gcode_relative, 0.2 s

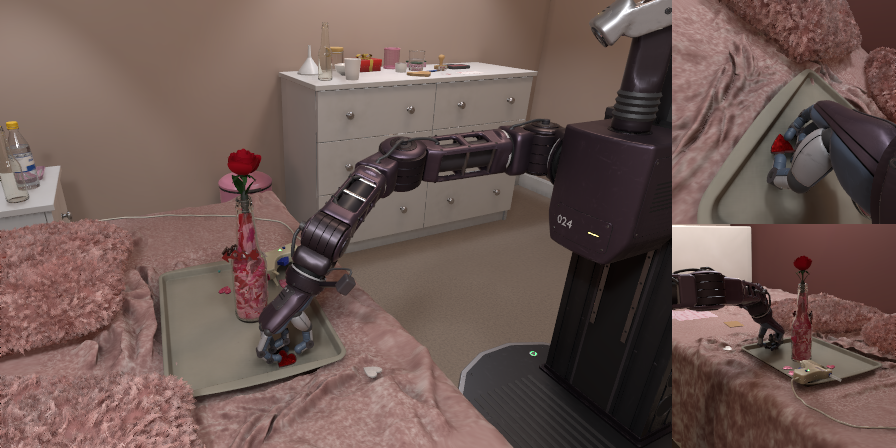R 671 -46 6, -11 11 -99, 99 -2 -12, 11, tips 14 23 89, 14 57 91, 5 37 55, -9 39 96, -18 34 45. Camera 861 524 514, -39 -82 -42, -91 42 1

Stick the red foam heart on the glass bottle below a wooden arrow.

G91 G1 X0.2 Y0.4 Z-0.2 A-2.0 B-1.1 C1.7 S11.9
M100 (ring) -1.3 0.0 0.5
